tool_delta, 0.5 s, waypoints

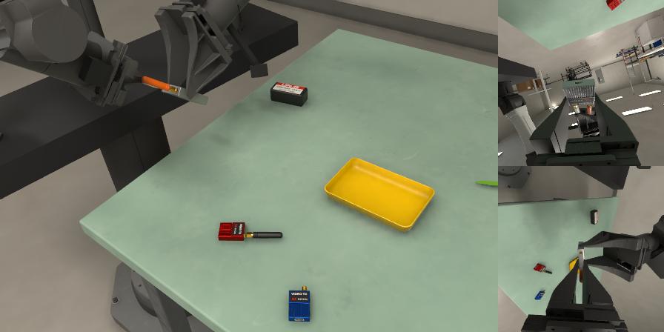R -197 338 598, 61 67 42, 49 -74 45, 8. L -137 380 623, -61 35 -71, 69 -20 -69, 45. Camera 566, -6 66 75, 100 9 0

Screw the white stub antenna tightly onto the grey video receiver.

R497502502500502630492 L502502499499500500490
